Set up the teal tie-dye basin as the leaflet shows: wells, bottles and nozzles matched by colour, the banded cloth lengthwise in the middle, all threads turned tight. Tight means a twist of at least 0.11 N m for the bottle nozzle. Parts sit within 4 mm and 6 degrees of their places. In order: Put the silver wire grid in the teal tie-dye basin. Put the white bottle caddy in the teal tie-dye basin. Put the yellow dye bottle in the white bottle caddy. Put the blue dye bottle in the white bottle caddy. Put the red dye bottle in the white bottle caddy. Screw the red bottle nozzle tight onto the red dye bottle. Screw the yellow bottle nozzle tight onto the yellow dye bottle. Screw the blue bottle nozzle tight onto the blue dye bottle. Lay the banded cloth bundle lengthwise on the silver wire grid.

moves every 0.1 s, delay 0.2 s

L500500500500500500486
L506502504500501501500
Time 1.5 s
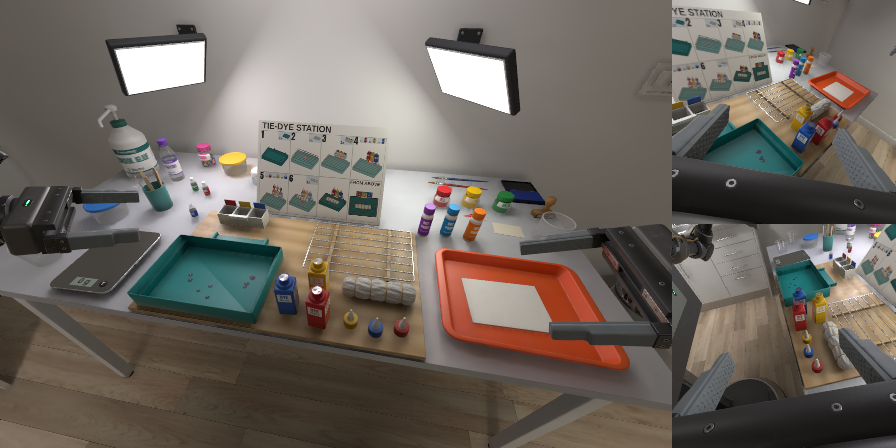C541 R560566300412542522522497597110e658569242 L418567333582531548551497414110e348586253

L516507509500502503500
L519508511500502505500
L515506509500502504500e494475505
L512505506500502503500e494474502
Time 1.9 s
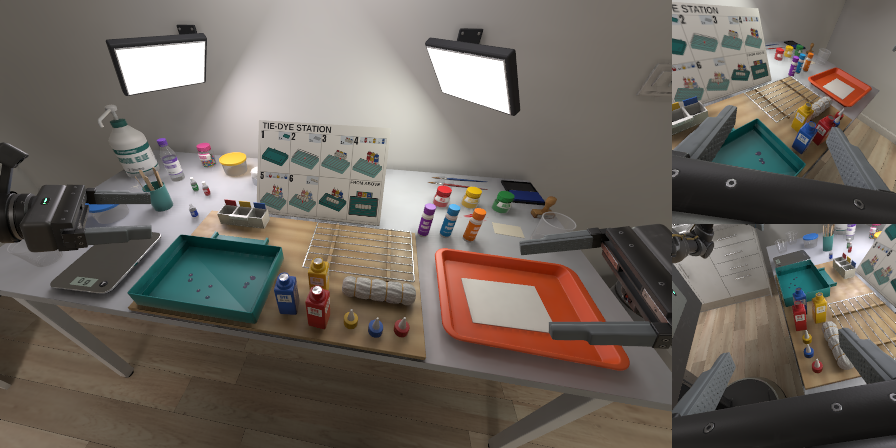C541 R560566300412542522522497597110e658569243 L423569336582533546550499413096e347583255

L510505505500502503500e495475502
L510504505500502503500e496473504
L510504506499502503500e497471505
L509505506499501503500e499478507
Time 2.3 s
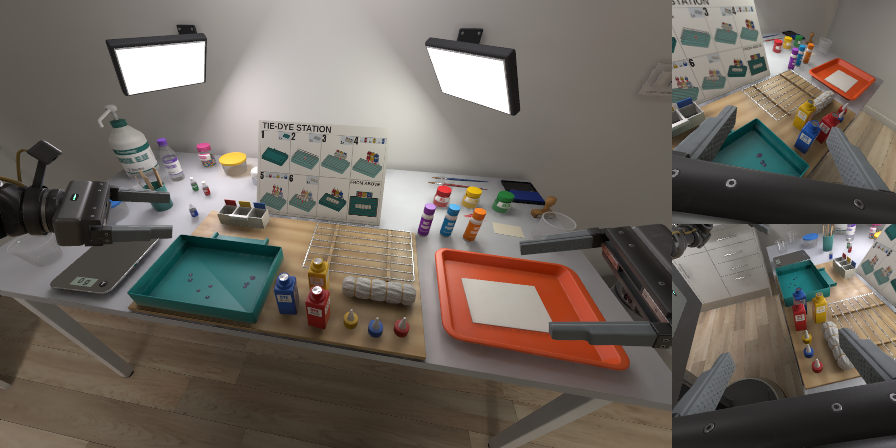C541 R560566300412542522522497597110e658569243 L428571339582538544547501412096e344572257

L508505506500501503500e503499513
L511506507500502504500e508516525
L518508510500504505500e516526542
L523509513499505507500e524529553
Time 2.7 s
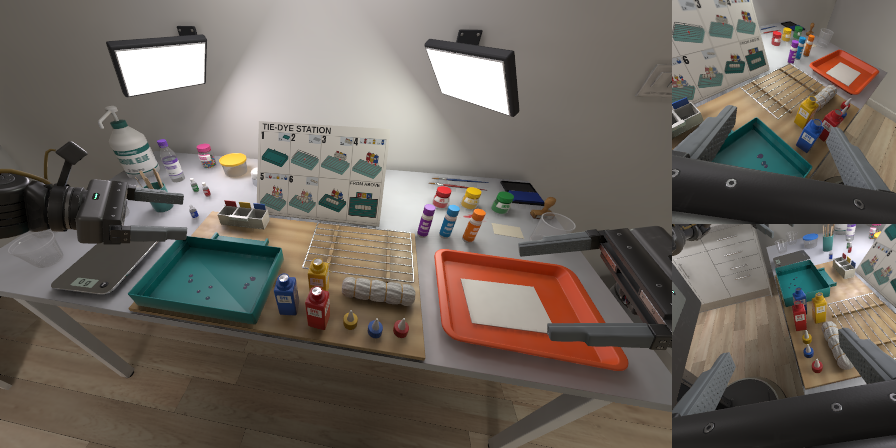C541 R560567300412542522522496597110e658569242 L431574341581542542545502411096e344565260

L524510514499505508500e527522552
L528512516499506509500
L536516519499508511500
L541518523499509513500
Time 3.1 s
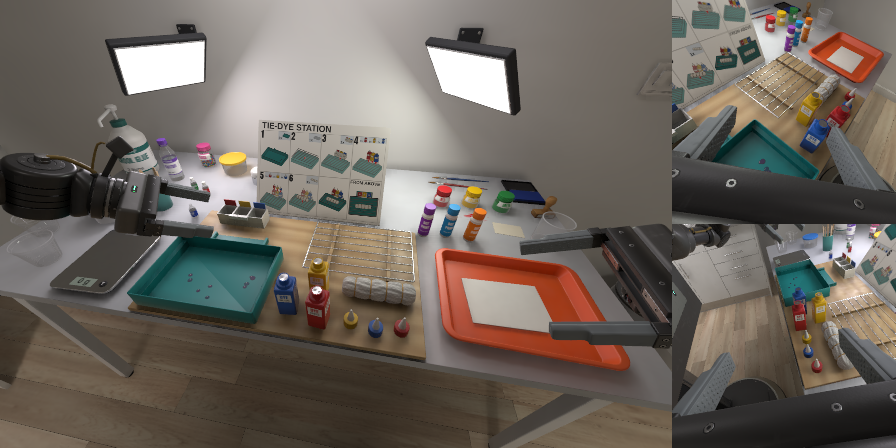C541 R560566300412542522522497597110e658569242 L441578347579551535538505408096e353575280

L542519525498510513500
L542519524498510512500e546487548
L541518523498510512500e544479541
L541518523498510512500e546473538
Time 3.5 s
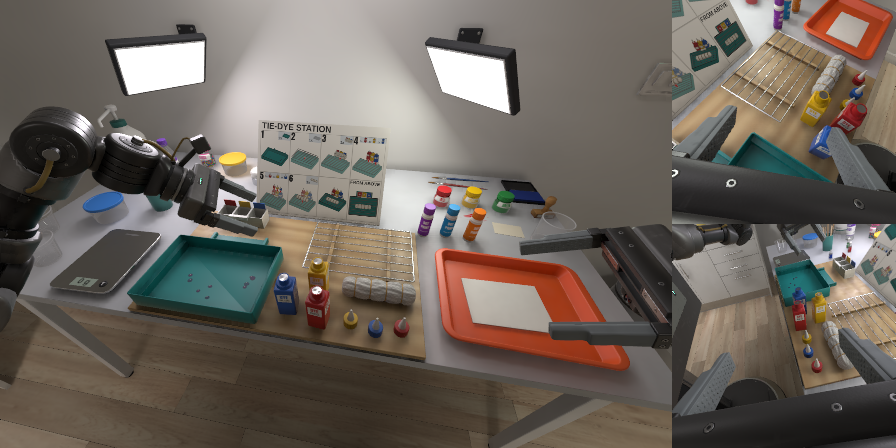C541 R560566300412542522522497597110e658569242 L459586357573565522522508403096e371575305

L541518524498510512500e549471534
L542519524498511511500e554470532
L541519524497511510500e556465527
L541519524497511510500e562459522
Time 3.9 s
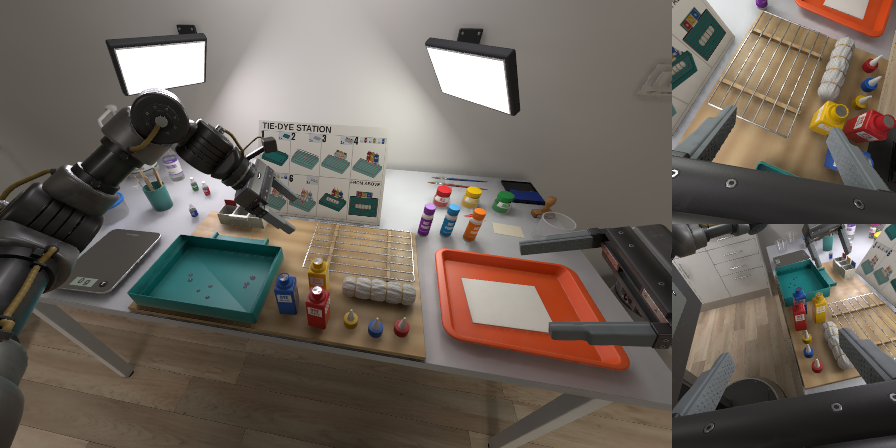C541 R560566300412542522522497597110e658569243 L477594368562578508505507400096e391565322

L540518524497511510500e574460517
L536515522498508507500e572466509
L529512519499504504500e556479503
L517507513e535491500
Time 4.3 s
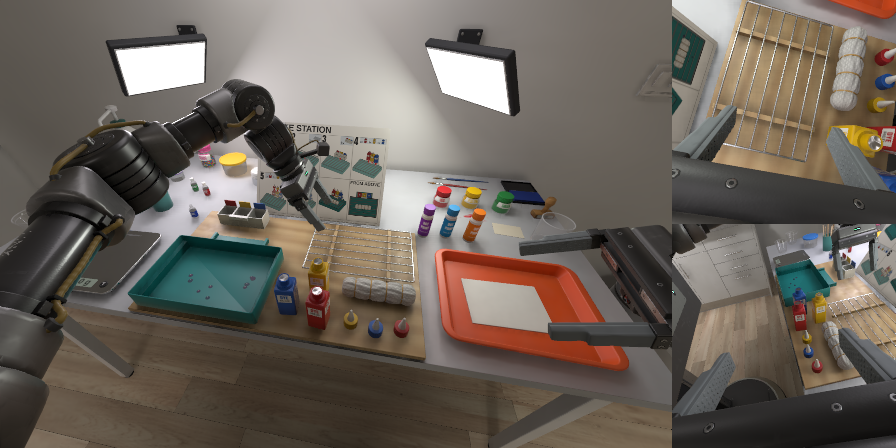C541 R560566300412542522522497597110e658569242 L492602377551586495488501401096e420548333

L507503505501500500500e513496499
hold
hold
L501501500
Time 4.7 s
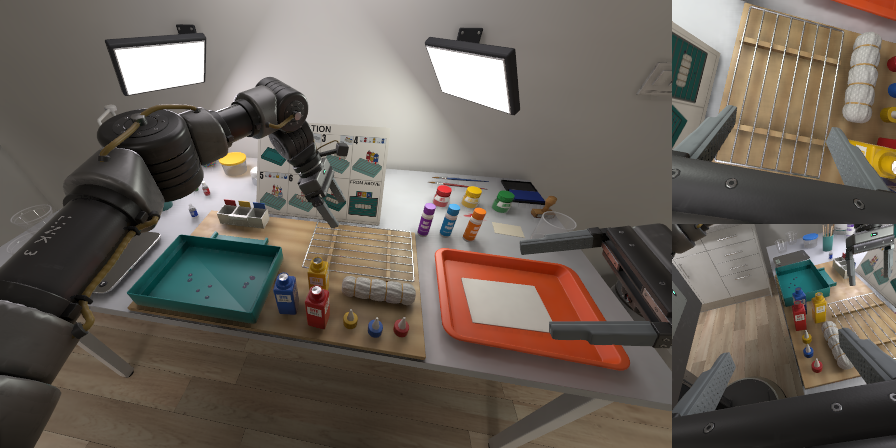C541 R560566300412542522522497597110e658569243 L500604382547588492484500401096e437541333

L507510499
L514520498
L520529497
L524535496
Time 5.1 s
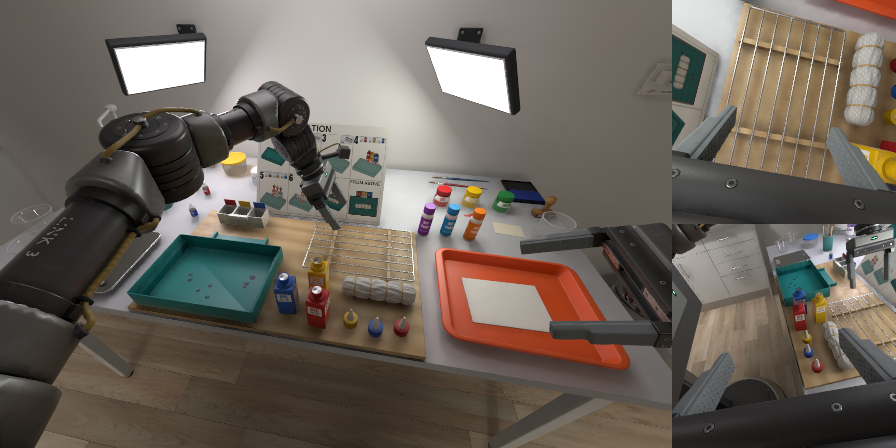C541 R560566300412542522522497597110e658569243 L502607382548588493485500401096e437542334

L526538496
L526537496500499499500
L519533497
L511528498
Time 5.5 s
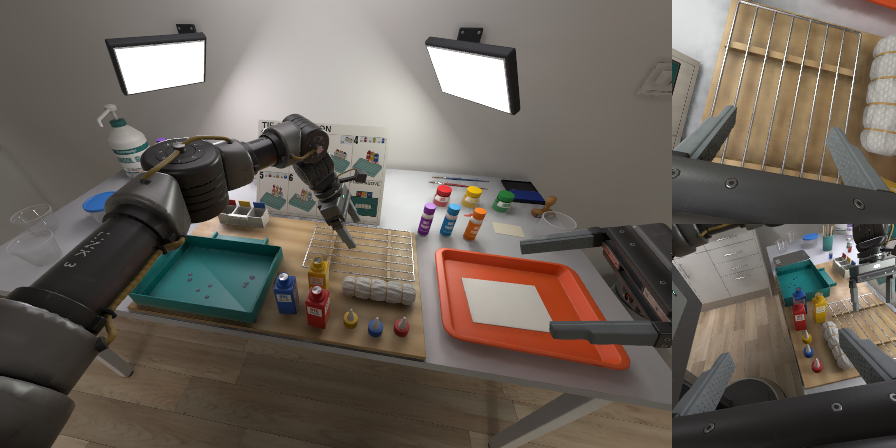C541 R560566300412542522522497597110e658569243 L513622381548587492485500401096e444551334

L505520499
L502513500
L500508500
L499505500
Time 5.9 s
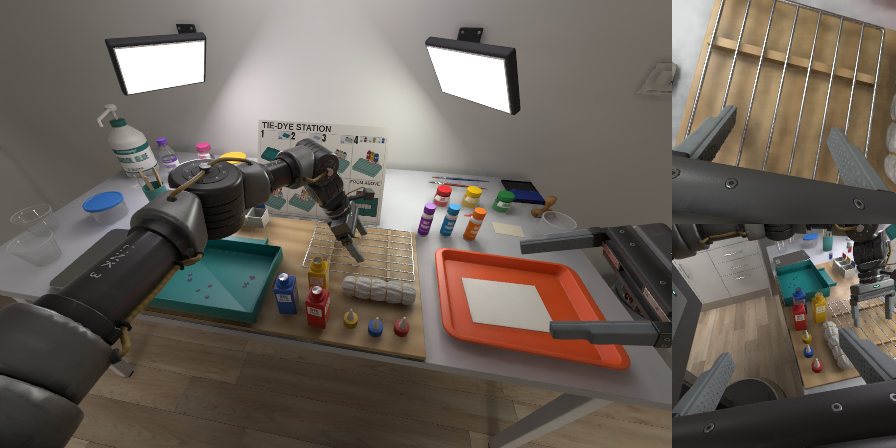C541 R560566300412542522522497597110e658569243 L517633380548587493485500401096e450559333

hold
hold
L500499500500500500474
hold
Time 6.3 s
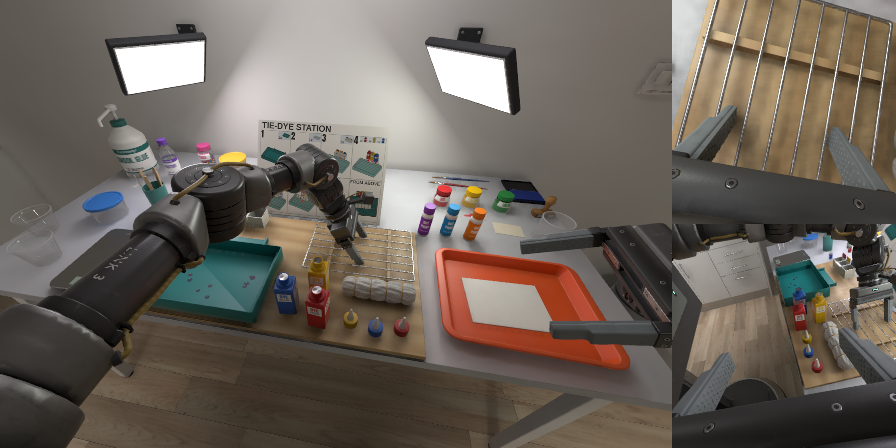C541 R560566300412542522522497597110e658569243 L517635380548587493485500401096e450561333

hold
L500500500
hold
hold
hold
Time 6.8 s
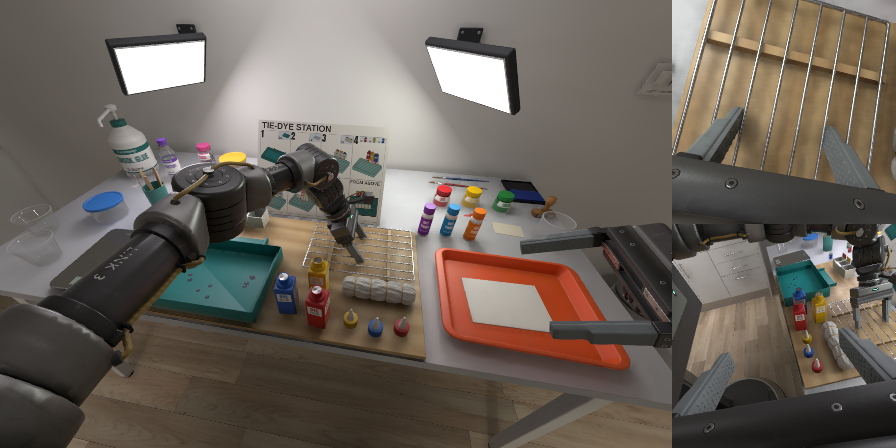C541 R560566300412542522522497597110e658569243 L517635380548587493485500401083e451561333

hold
L500494500
L500487500
L498477500
L497469498
L494466497
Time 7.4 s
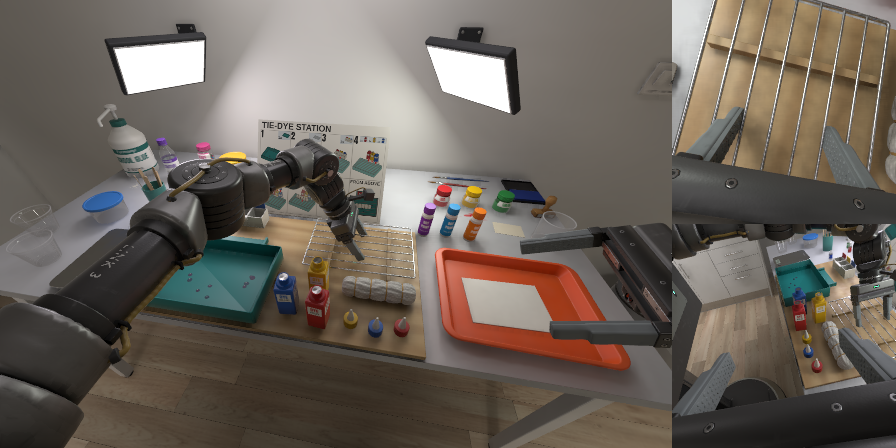C541 R560566300412542522522497597110e658569243 L517632380548587493485500401083e450559333

L490468496
L486471495
L482475494
L479478493
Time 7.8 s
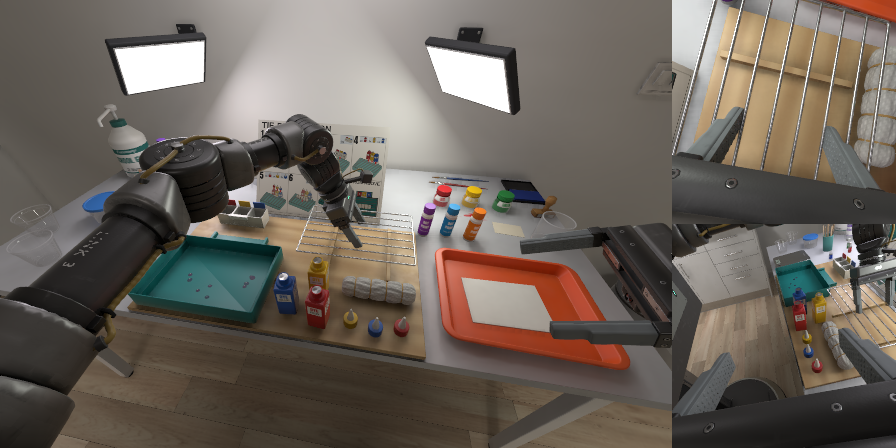C541 R560566300412542522522497597110e658569243 L514618379548587493485500401083e444551334

L475481491
L471483489500501500500
L466486488
L462489486
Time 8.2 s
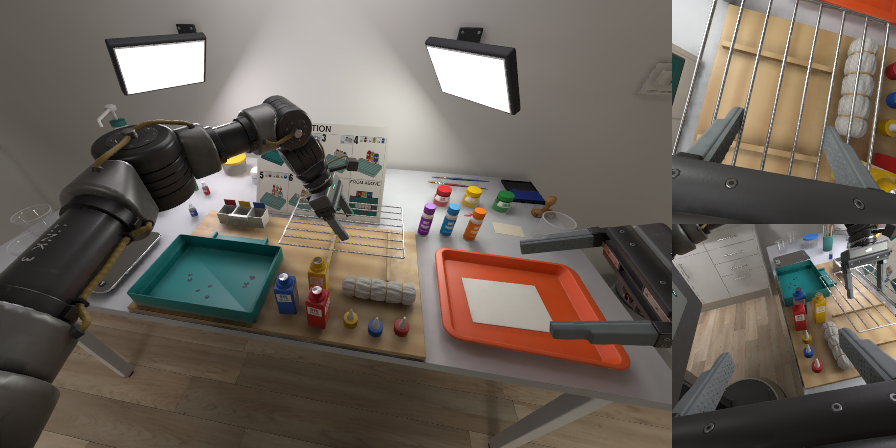C541 R560566300412542522522497597110e658569243 L504609375548587493485501401083e432546334

L458491485
L453491484e452490487
L450491483e450488483
L449491481e451491480
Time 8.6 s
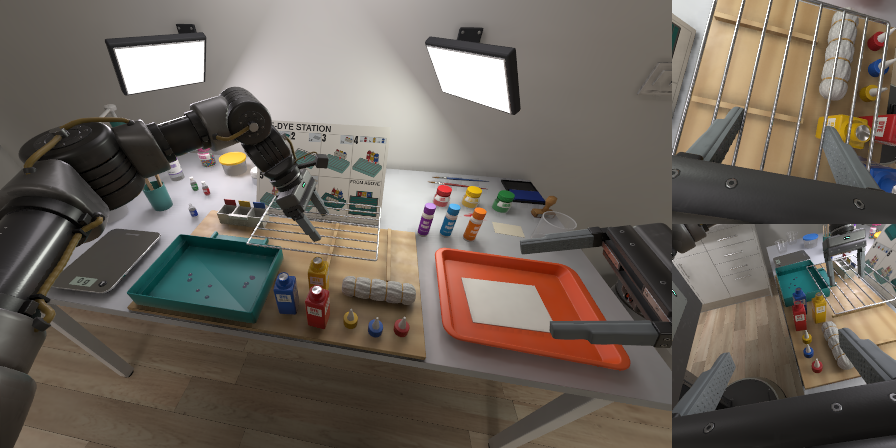C541 R560566300412542522522497597110e658569243 L487605369548587493485501401083e413545331

L448492481e453497478
L449492482e457493476
L449493482499501500500e458489473
L453495483
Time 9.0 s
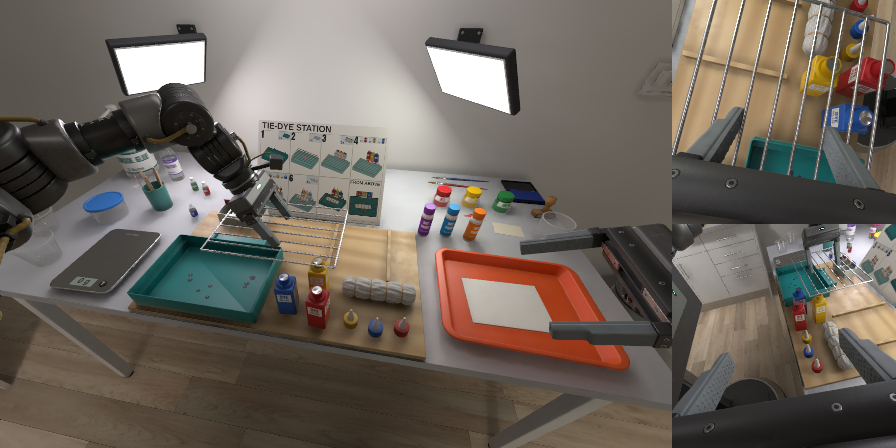C541 R560566300412542522522497597110e658569243 L465601361548587493485501401083e392542322

L458498485
L466503488
L472508491
L481513494
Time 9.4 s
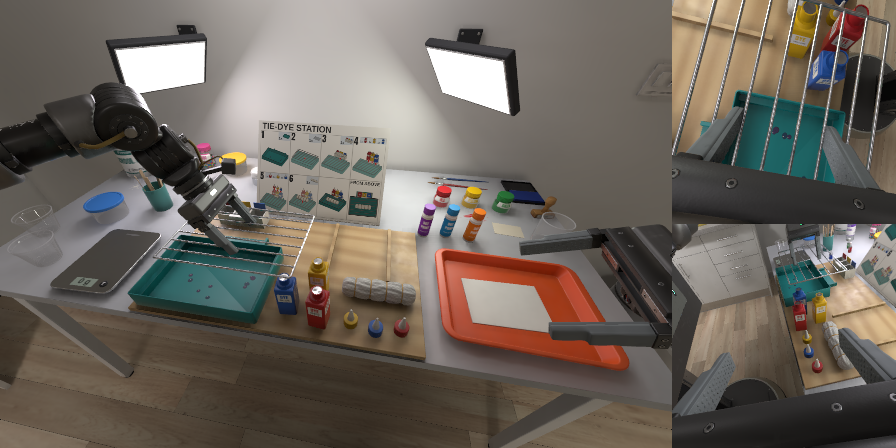C541 R560566300412542522522497597110e658569242 L446600354548587492484500401083e376540311

L489514496
L495509498
hold
hold
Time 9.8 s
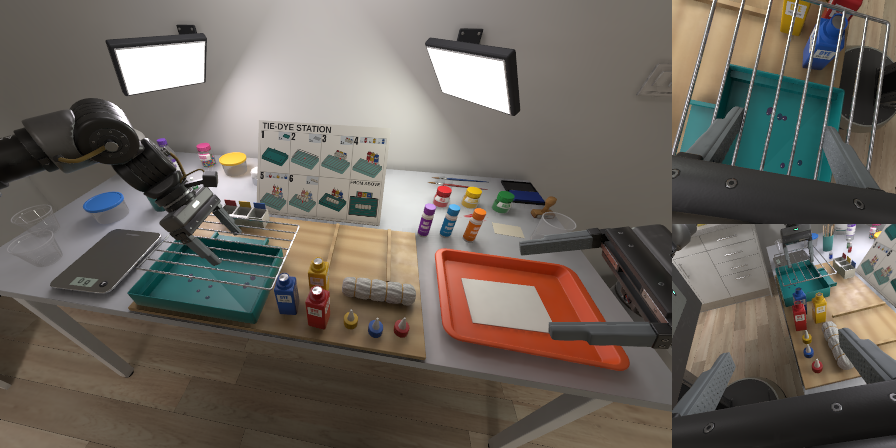C541 R560566300412542522522497597110e658569242 L439606351548587492484500401083e370543306

hold
hold
L491501502
L481502504
L475505504
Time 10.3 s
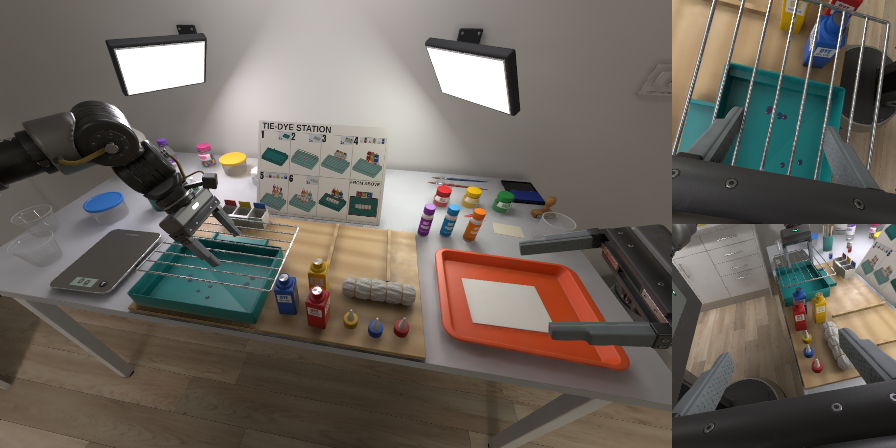C541 R560566300412542522522497597110e658569242 L438606351548587492484500401083e369543306

L473510504e493498492
L477515504e495497494
L482519504500499500500e496502496
L488524503
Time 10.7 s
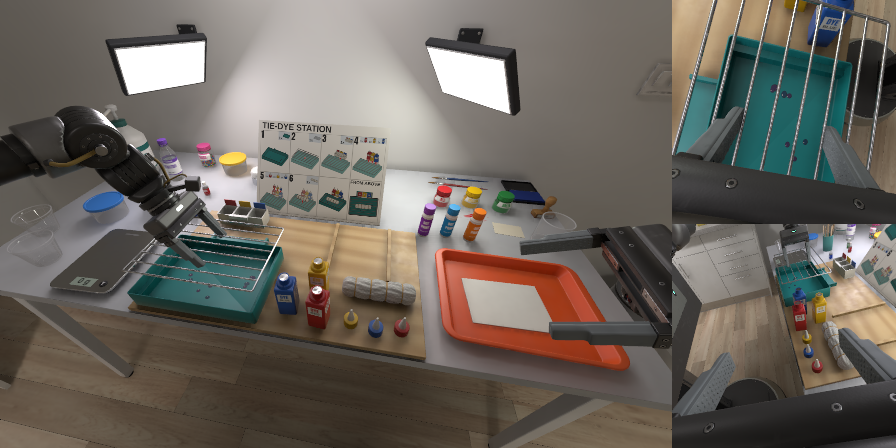C541 R560566300412542522522497597110e658569243 L428609353548587492484500401083e367543303

L493528501
L497526500
L499523500
L500518500
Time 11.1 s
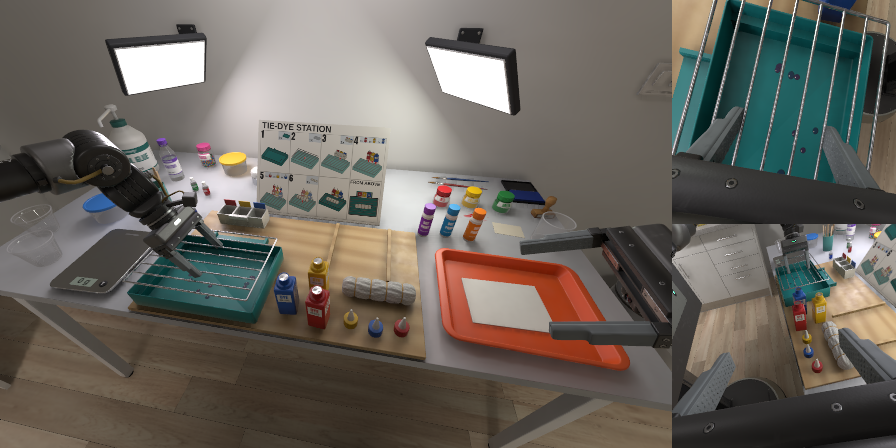C541 R560566300412542522522497597110e658569242 L423620354548587492485500401083e366546302

L500516500
L500513500
L501512500
L501509500
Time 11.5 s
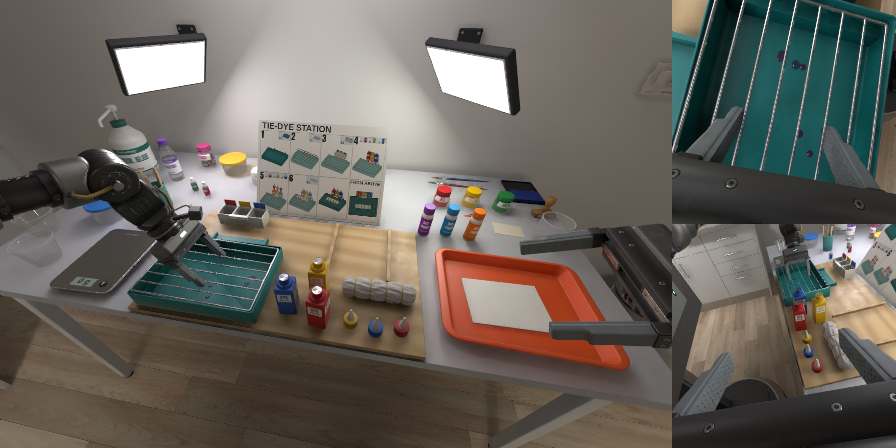C541 R560566300412542522522497597110e658569243 L423629354548588492485499401083e366550303

L500508500
hold
hold
L500501500500500502512
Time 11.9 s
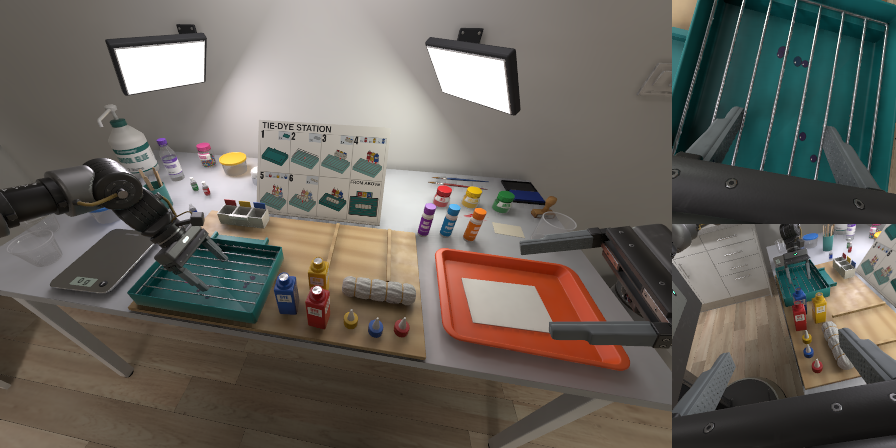C541 R560566300412542522522497597110e658569243 L423632354550586492485500401083e366553303

hold
hold
hold
hold
